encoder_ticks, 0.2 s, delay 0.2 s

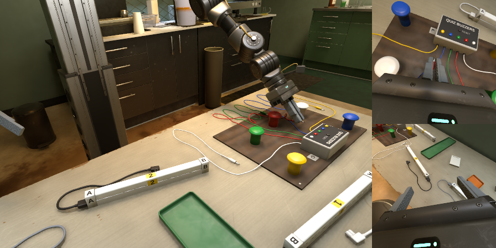R joints 42 68 -115 105 36 -6 -145, 424 -355 187, 71 47 -52, 68 -66 33, 110. L joints 36 15 -25 23 -9 -11 -149, 694 386 43, 69 4 -73, 6 -100 0, 7. Torso joints 945. Base. Camera 956 -296 407, -67 54 -50, 65 76 -4
2527,2820,734,3237,2455,1983,402,110,2460,2221,1766,2311,1951,1922,354,7,945,0,0,2048

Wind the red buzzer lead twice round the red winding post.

2527,2820,734,3238,2456,1982,401,110,2436,2174,1731,2382,2012,1853,377,0,945,0,0,2048
